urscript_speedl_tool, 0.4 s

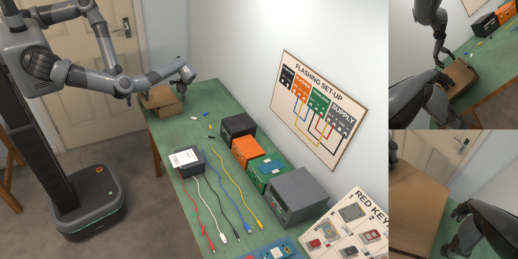R -75 909 1267, 0 100 -1, -26 1 97, 66, tips 17 5 124, 27 88 125, 6 88 124, -16 88 121. L -313 893 1183, 11 99 5, -91 12 -40, 83, tips 17 3 124, 28 -95 125, 6 -98 124, -17 -97 121. Base. Camera 990, 0 68 73, 100 0 0

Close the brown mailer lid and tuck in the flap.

speedl(in_tool([0.035, 0.009, 0.056, 0.01, 0.01, 0.00]), a=5) # right
rq_move(79) # right
set_thumb([0.000, 0.000, 0.000]) # right
set_index([0.000, 0.000, 0.000]) # right
set_middle([0.000, 0.000, 0.000]) # right
set_ring([0.000, 0.000, 0.000]) # right
speedl(in_tool([0.001, 0.004, 0.086, 0.00, 0.00, 0.00]), a=5) # left
rq_move(34) # left
set_thumb([0.000, 0.000, 0.000]) # left
set_index([0.000, -0.003, 0.001]) # left
set_middle([0.000, 0.000, 0.000]) # left
set_ring([0.000, 0.000, 0.000]) # left
set_base([0.000, 0.000, 0.000])
